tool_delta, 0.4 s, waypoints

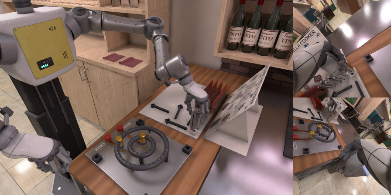R -291 455 312, 0 100 0, 100 0 3, 32, tips 15 27 134, 26 76 135, 7 75 135, -11 43 71. L 189 529 611, 0 100 -1, -80 0 60, 19, tips 16 -33 134, 25 -68 135, 7 -68 135, -11 -46 60. Base. Camera 676, -3 58 82, 100 5 0

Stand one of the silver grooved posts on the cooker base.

R499500500500500500501t500499500i500501500m500501500r500500500 L608498471499499499485t500486496i499507498m499509496r500499500 B500500500
